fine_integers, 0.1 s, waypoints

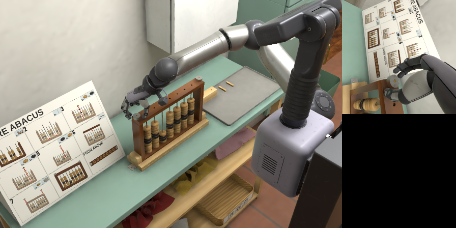R 491 166 223, 0 0 -100, 75 66 0, 34, tips 13 16 104, 20 63 106, 5 63 105, -8 33 52. Base. Camera -277 762 1086, 54 -52 -66, -70 -71 0
49135,16581,22347,12991,28547,-48,3398,1278,1641,10429,1991,6310,10575,508,6287,10508,-799,3346,5214,0,0,0

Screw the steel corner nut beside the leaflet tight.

49135,16579,22347,12988,28542,-50,3401,1290,1590,10430,1988,6337,10572,504,6319,10505,-801,3344,5476,-44,-10,0
